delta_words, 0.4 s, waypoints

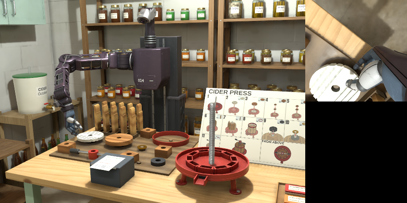R -366 477 1521, 76 50 -42, -44 87 24, 17, tips 12 19 105, 12 59 106, 5 37 62, -9 34 55, -18 33 50. Base. Camera 526, 0 22 98, 100 2 0

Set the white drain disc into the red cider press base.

R up 2 near 1 tipaway 0t500501499i500500500m500500500r500500500l500500500 B500500500
